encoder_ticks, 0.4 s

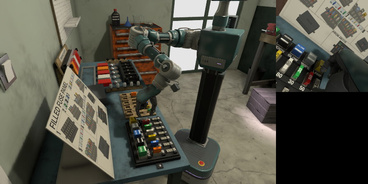R joints 99 31 -106 98 60 -90 110, 603 -109 84, 1 -1 -100, 76 -65 1, 23, tips 15 20 125, 15 73 125, 6 43 74, -10 40 65, -22 40 58. Torso joints 641. Camera 1115 226 556, -70 -51 -51, -59 81 0
3179,2403,839,3163,2735,1029,3299,23,15,20,125,15,73,125,6,43,74,-10,40,65,-22,40,58,641

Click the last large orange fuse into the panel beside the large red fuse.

3213,2562,811,3338,2713,1020,3312,23,15,19,125,15,73,125,6,43,74,-10,40,66,-21,39,60,643
